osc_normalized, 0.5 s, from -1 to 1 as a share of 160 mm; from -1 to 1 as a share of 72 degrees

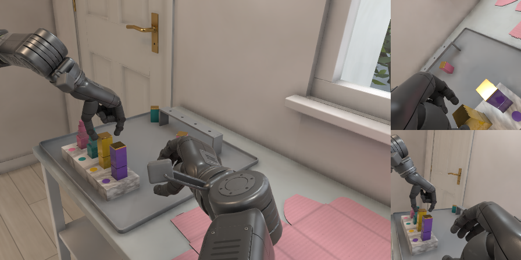R 431 -185 158, -9 71 -70, 66 57 50, 36, tips 15 21 124, 21 72 125, 4 72 125, -12 73 122, -28 75 109. L 463 75 122, 3 5 -100, -98 21 -1, 22, tips 16 -21 124, 15 -73 126, 6 -43 73, -10 -41 63, -22 -40 57. Base. Camera 149 -551 472, 62 65 -44, 74 -68 5

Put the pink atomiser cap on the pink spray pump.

[0.002, 0.000, -0.001, 0.000, 0.000, 0.000, 0.24, 0.000, 0.000, 0.000, 0.000, 0.000, 0.000, 0.000, 0.000, 0.000, 0.000, 0.000, 0.000, 0.000, 0.000, 0.000, 0.616, -0.025, 0.016, -0.016, 0.012, -0.256, 0.54, 0.000, 0.000, 0.000, 0.000, 0.000, 0.000, -0.001, -0.007, 0.005, 0.000, 0.000, 0.010, 0.000, 0.000, 0.000, 0.000, 0.000, 0.000]
